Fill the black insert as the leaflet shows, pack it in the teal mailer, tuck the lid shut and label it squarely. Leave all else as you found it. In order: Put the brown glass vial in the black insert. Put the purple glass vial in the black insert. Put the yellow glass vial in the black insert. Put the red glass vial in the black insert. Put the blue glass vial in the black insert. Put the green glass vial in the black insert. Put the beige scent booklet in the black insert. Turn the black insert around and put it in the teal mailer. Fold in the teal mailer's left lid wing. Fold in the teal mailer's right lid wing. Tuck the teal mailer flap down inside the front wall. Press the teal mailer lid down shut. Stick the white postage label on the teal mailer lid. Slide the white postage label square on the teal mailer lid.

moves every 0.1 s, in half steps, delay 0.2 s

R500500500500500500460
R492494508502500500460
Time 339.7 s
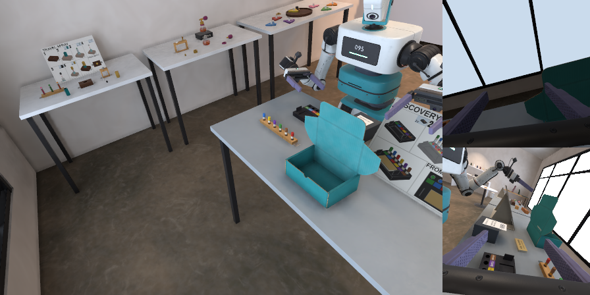C538 R588676573532516407409478465128e619713662 L627641437417523449450512586128e727684489

R479486521506500502460
R460482528514498503500
R440478529522498505460
R433482516528498508460
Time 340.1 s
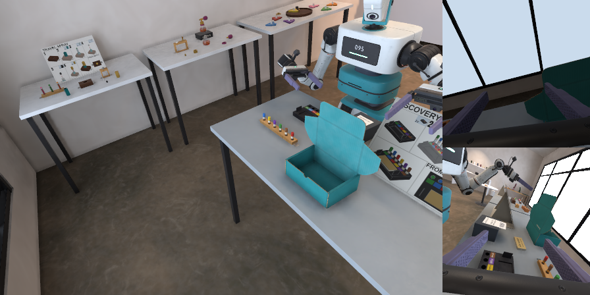C538 R584673576532521408409479463105e610711664 L627641437417523449450512586128e727684489

R438494496530498508460
R445506477532496508460
R450514463532496508500e414436495
R455522453531498510500
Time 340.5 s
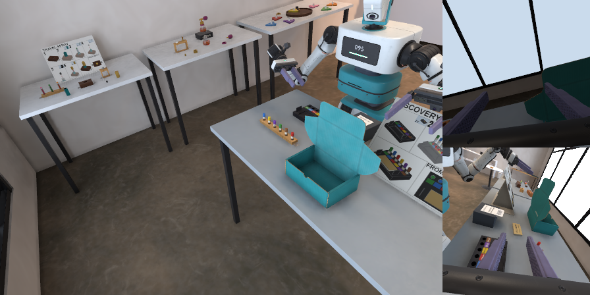C538 R570672576533543416412483456027e587699664 L627641437417523449450512586128e727684489

R457526447529500510500
R461528440529498510500e440440458
R464530434531498510500e445438447
R464534432531498510500
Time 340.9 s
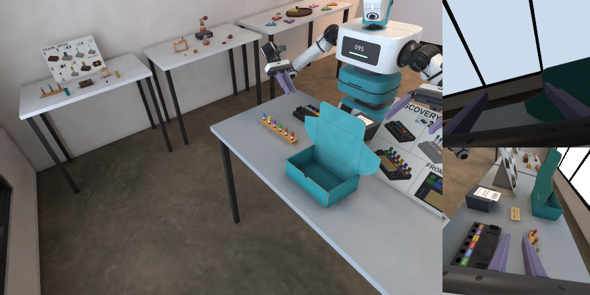C538 R560677565532564430414488451026e571685657 L627641437417523449450512586128e727684489

R468534426530498508500e462444422
R468536424530498508500e469438420
R468538424529498510500
R474534430525498509500
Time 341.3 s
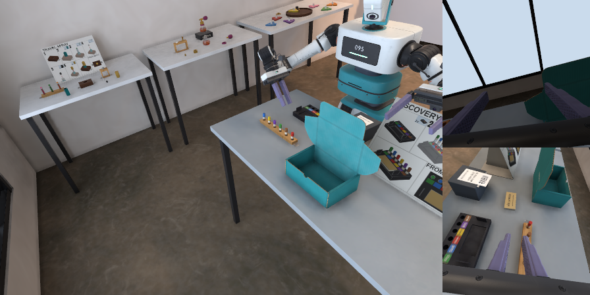C538 R553683551529579446415495447026e564675645 L627641437417523449450512586128e727684489

R483526445520498509500
R490516467512500507500
R497506486
hold
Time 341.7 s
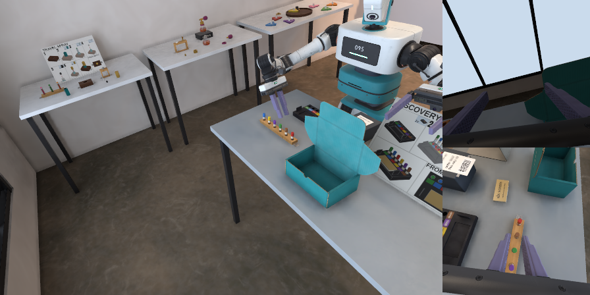C538 R548690538525589462416500446026e562662624 L627641437417523449450512586128e727684488

hold
R502502498
hold
hold
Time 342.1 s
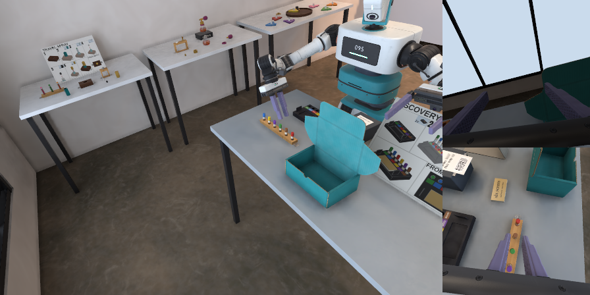C538 R548690538524589462416500446026e562662624 L627641437417523449450512586128e727684489

R500502498
hold
R502500498
hold
hold
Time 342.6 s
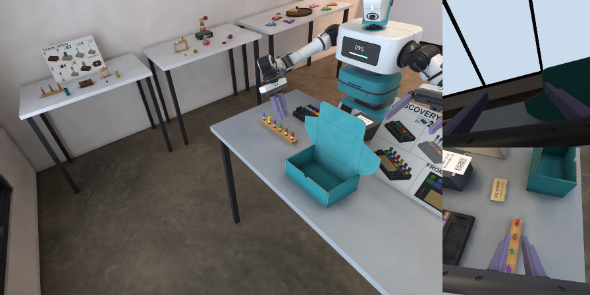C538 R548691537524589462416500446026e562662624 L627641437417523449450512586128e727684489

R504512494
R509528490
R511542487
R511550487
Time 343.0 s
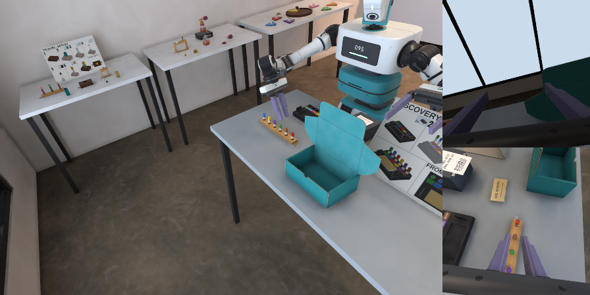C538 R549692537524589462416500446026e563663624 L627641437417523449450512586128e727684489

R507550490
R502546496
R500536500
R500526502
